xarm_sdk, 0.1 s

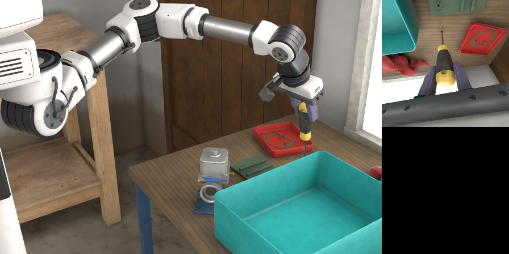R 842 -153 185, 42 9 -90, -17 99 2, 32. Base. Camera 25 -997 758, 44 76 -47, 86 -52 -3
arm.set_servo_cartesian([841.5, -153.5, 185.2, 178.6, 25.3, -171.0])
arm.set_gripper_position(247)
base.move(0.0, 0.0, 0.0)

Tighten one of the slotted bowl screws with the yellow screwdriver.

arm.set_servo_cartesian([840.8, -155.8, 177.0, 179.6, 14.4, -170.6])
arm.set_gripper_position(0)
base.move(0.1, 0.0, 0.0)
